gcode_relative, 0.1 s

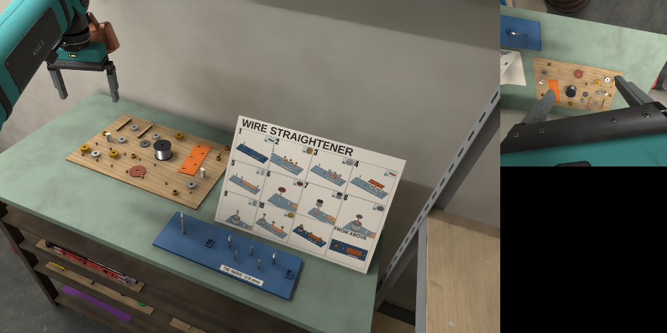R 674 9 324, 0 0 -100, 0 100 0, 110. Camera -41 -347 763, 74 -4 -67, 1 -100 7

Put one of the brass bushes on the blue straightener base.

G91 G1 X-0.8 Y-17.4 Z-12.2 A0.0 B0.0 C0.5 S85.0
